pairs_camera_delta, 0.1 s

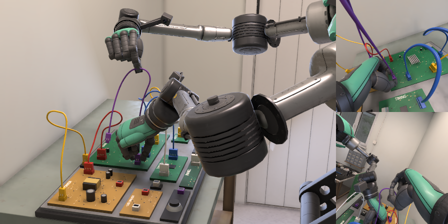R -68 -91 1077, 18 90 -40, -15 -37 -92, 0, tips 18 38 106, 20 51 108, 6 44 66, -10 42 59, -21 41 54. L -72 102 1144, 3 77 64, 99 7 -13, 3, tips 15 -33 124, 16 -57 126, 7 -45 63, -10 -43 56, -22 -42 51. Base. Camera 514, 0 -95 -32

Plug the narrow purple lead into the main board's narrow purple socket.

R: position x=+0 y=+0 z=+0 grip=+1 thumb thumb_x=+0 thumb_y=+3 thumb_z=-2 index index_x=+0 index_y=-4 index_z=-3 middle middle_x=+0 middle_y=+0 middle_z=+0 ring ring_x=+0 ring_y=+0 ring_z=+0 little little_x=+0 little_y=+0 little_z=-1 | L: position x=-2 y=-4 z=-8 rotation rx=-0.1 ry=+0.0 rz=-0.1 grip=+2 thumb thumb_x=+0 thumb_y=+1 thumb_z=+0 index index_x=+0 index_y=-1 index_z=-1 middle middle_x=+0 middle_y=+0 middle_z=+0 ring ring_x=+0 ring_y=+0 ring_z=+0 little little_x=+0 little_y=+0 little_z=+0 | base forward=+0 left=+0 turn_left=+0.0
